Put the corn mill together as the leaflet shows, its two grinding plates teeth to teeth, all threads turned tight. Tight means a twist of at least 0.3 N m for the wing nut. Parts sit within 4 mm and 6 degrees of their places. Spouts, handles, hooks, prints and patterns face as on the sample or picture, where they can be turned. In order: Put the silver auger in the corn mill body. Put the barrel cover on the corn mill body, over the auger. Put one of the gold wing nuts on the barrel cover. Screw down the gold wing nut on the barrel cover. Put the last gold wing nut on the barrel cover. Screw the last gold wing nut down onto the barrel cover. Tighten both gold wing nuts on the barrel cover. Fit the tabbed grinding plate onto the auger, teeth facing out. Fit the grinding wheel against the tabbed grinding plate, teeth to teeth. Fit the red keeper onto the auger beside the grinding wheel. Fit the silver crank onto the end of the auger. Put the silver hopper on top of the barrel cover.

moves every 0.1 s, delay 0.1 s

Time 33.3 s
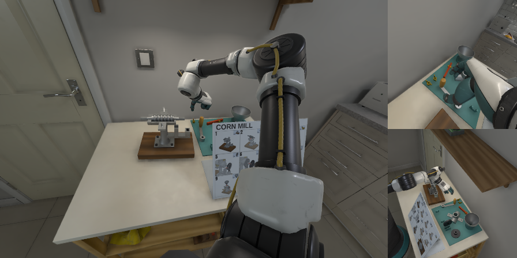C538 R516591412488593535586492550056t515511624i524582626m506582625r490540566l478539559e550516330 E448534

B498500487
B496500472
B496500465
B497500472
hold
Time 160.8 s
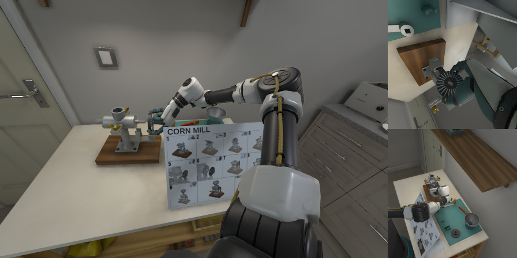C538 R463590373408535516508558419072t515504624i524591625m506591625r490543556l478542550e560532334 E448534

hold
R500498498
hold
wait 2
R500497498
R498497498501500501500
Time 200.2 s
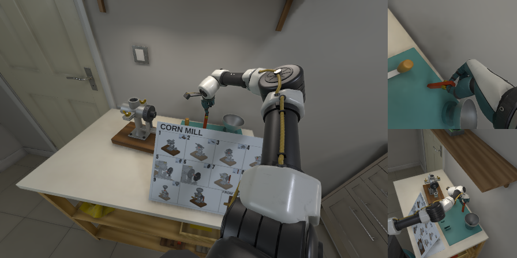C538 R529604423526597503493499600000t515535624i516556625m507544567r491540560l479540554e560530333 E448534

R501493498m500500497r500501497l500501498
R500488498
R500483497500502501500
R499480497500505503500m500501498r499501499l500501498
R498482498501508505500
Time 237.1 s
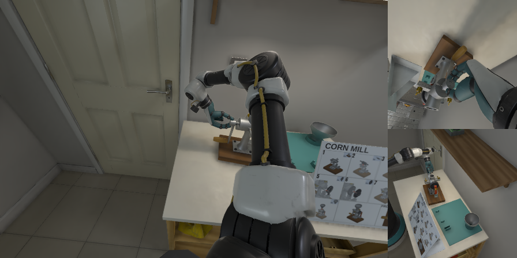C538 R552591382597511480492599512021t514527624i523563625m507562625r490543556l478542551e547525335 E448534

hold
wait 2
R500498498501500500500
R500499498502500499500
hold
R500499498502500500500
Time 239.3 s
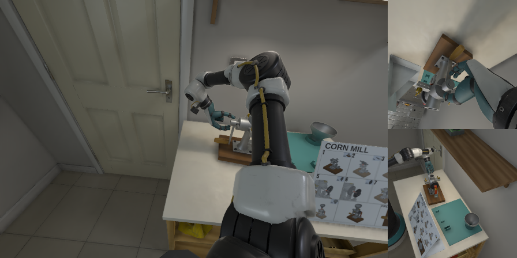C538 R552592382598510481493599515050t515514624i524579625m507579625r490541563l478540558e546525336 E448534

R490497500r500500502l501500501
R486497501l501500501
R484497502
R485497501r500499501
R489497500
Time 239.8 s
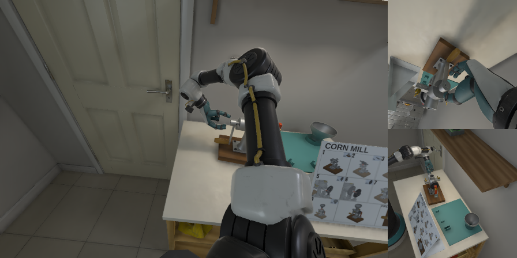C538 R544591384598510481493599515050t515514624i524579625m507579625r490541565l479540559e538523337 E448534

R493498500
R497498499
hold
hold
R502499498499500499500t500503500i500498500m500498500
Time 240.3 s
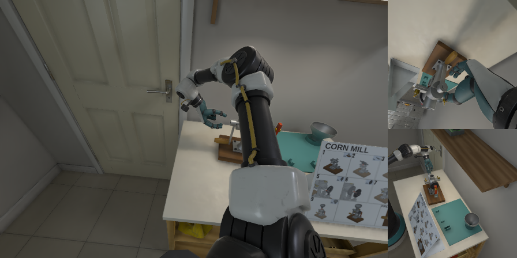C538 R542591384598510481493599515050t515514624i524579625m507579625r490540566l479540559e536523337 E448534

R504499497498500499500t500509499i499496499m499496499r500500499l500500499
R508499497496500499500t500504500i500498500m500498500r501500500l500499500
R511499496495500499500t500499500m499500500r500500501
R512500496496500500500i500501500m500501500r500500501l500500501
R512499496498500500500i500501500m500501500
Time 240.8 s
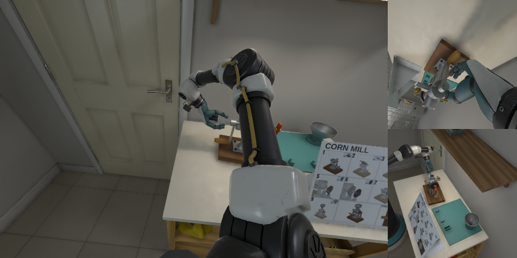C538 R546591383598507480494599509044t515518624i524577625m506577625r490540566l479539559e539525337 E448534

R513498496
R512498496
R509499497
R506499497
hold
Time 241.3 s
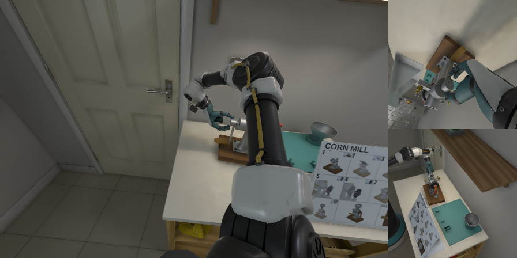C538 R552592382598507480494600508046t515516624i524578625m506578625r490540566l478539560e544526337 E448534

hold
hold
Rt500505500i500495500m500496500
hold
Rt500505500i500495500m500495500
Rt500504500i500495500m500496500
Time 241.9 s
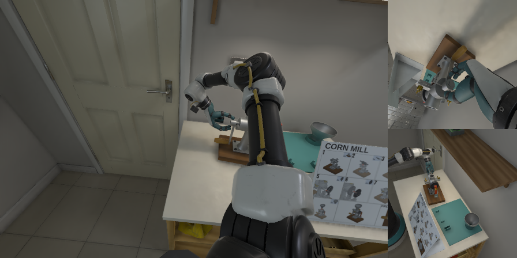C538 R552592382598507480494600507039t515520624i524573625m506574625r490540566l478539560e544526336 E448534

Rt500504500i500495500m500496500
Ri500495500m500496500
Rt500499500i500495500m500496500
Ri500495500m500496500
Ri500495500m500496500
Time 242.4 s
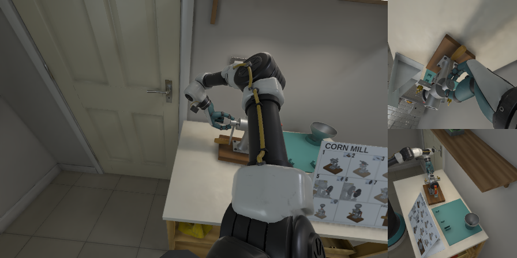C538 R552592382598507480494600508029t515522624i524565625m506567625r490540566l478539560e544526337 E448534

Ri500495500m500496500
Ri500499500m500496500
Rm500496500
Rm500496500
Rt500502500i500498500m500501500
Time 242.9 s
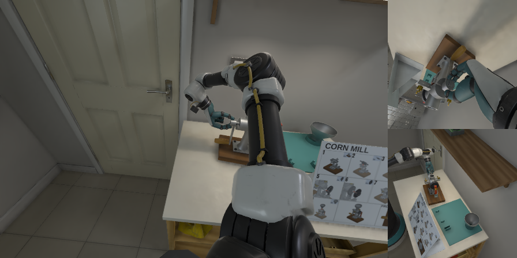C538 R552592382598507480494600507027t515521624i524564626m506563625r490540566l478539560e544526336 E448534

Rt501514498i499492498m500495498r500500499l501500499
Rt502524494i498488496m500490496r500500497l501500497
Rt502521494m500491496
Rt502523493i498487495m499490495r500500497
Rt502523493m499490495r500500497l501500498
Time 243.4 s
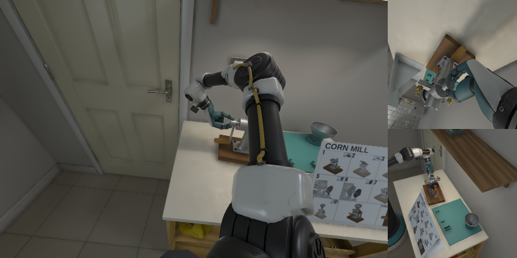C538 R552592382598507480494600508022t515525624i524562625m506561625r490540563l479539557e544526336 E448534

Rt502524493l501501498
Rt503525492r500500497l501501498
R500498499502500500500i497487496m500489496r500500497l500500498
R500498499506500499500t503526491i497486495m500489495l500500498
R500498499509500499500t503527491r500501497l500500498
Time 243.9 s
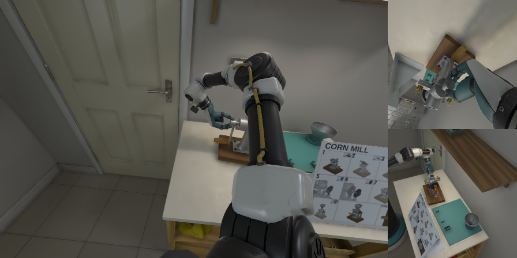C538 R552592382598507480495599511022t515525624i524562625m506561625r490540559l479540553e545525336 E448534

R500498499511500499500l500501498
R499498499510500499500
R499499499507500500500
R499499499504500500500r499501499l500501499
Rt505531489i498485494m499487494
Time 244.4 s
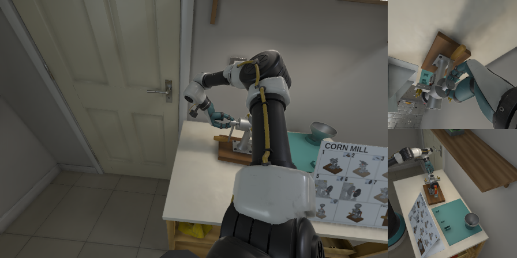C538 R552592383598509481496597526022t514525624i524562625m507561625r490541557l479541551e547524335 E448534

R500499499t505532488i497484494m499486494r500501499
Rr500502499
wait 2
Rt503517496i499492498m499493497
Rt500500501i501500500m500499500r500499500
Rt500498500i500502500m500502500
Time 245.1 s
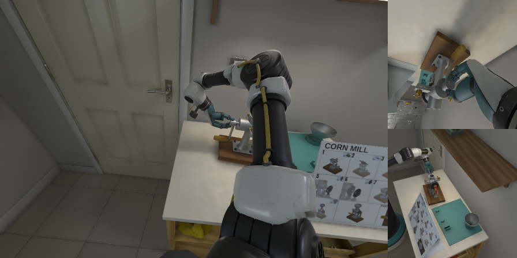C538 R552592383598509482496597526022t514524624i524562625m506561625r490543556l478542551e547524335 E448534

Rt500497500i500504500m500504500
Rt501492499i500512500m500513500r500499502l500499501
Rt501486499i500517500m500518500r500498506l501497503
Rt501491500r500500505l500498505
Rt501497500r500499503
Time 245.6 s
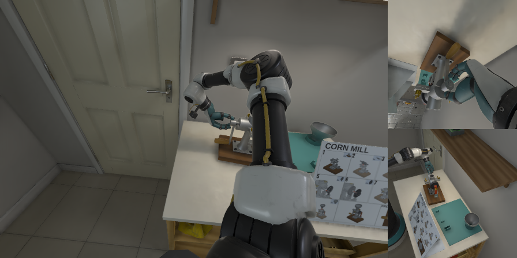C538 R552592382598509482496597526049t514512624i524577626m507576625r490541559l479540553e547524335 E448534

Rt500502500i500502500r500500502l500500502
Rr500500502l501500502
R499498499r500500502
R496498499t500501500r500500502
R492497499r500500502l500500502
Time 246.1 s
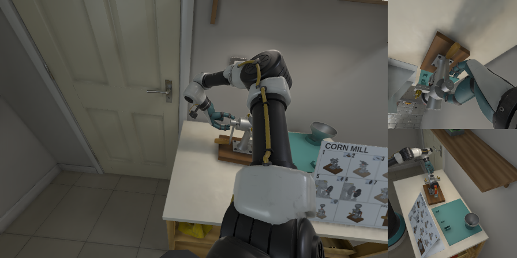C538 R551592383598509481496597526053t515513624i524581625m507581625r490541563l479539557e546524335 E448534

R488497500r500500502
R485497501r500500502l500500502
R484497502
R486498501
R491498500
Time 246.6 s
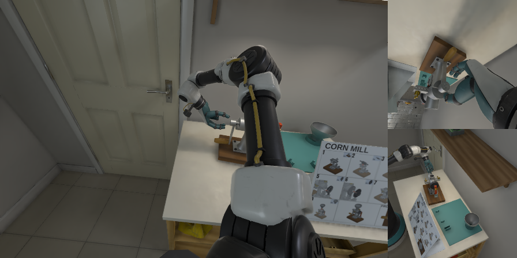C538 R544591384598509482496597526053t515513624i524581625m507581625r490541566l479539559e537522336 E448534

R495497499
hold
hold
hold
R502499498499500499500t500504500i500498500m500499500
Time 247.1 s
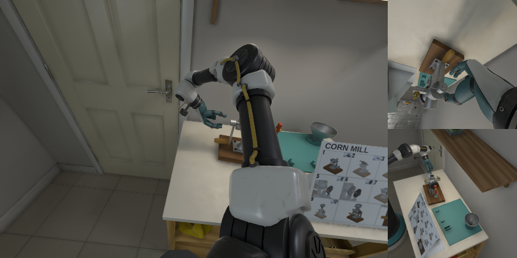C538 R542591384598509482496597526053t515513624i524581625m507581625r490541566l479539559e536522336 E448534

R505499497497500499500t501513499i499494499m499494499r500500498l500500499
R508499496494499500500t500505500i500497500m500498500r500499500l501500500
R511499496492498500500t501514498i499492499m500492499r500500498l500500498
R513499495493499500500t500494501i500501501m500501501r500500501l500500501
R513498495496499500500
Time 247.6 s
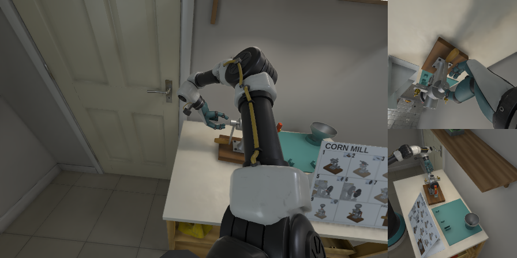C538 R547592383598506482497599515034t516525623i523574625m506574624r490540564l479539558e539524337 E448534

R513498496498500500500
R512498496
R509499497t500499500
R505498497
R503498498
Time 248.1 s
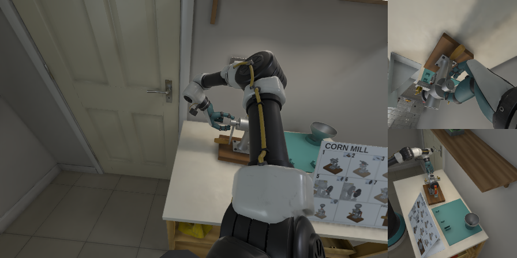C538 R552592382598506482496599514047t515516625i523577626m506578625r490540566l479539560e545525336 E448534

hold
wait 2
Rt500506500i500493500m500495500
hold
Rt500506500i500493500m500495500
Rt500505500i500493500m500495500
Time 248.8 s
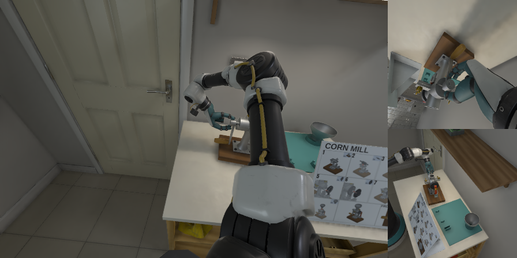C538 R552592382598506482497599514037t515521625i523571626m506574625r490540566l479539560e545525336 E448534

Rt500505500i500493500m500495500
Rt500500499i500493500m500495500
Ri500493500m500495500
Ri500498499m500495500
Rm500495500
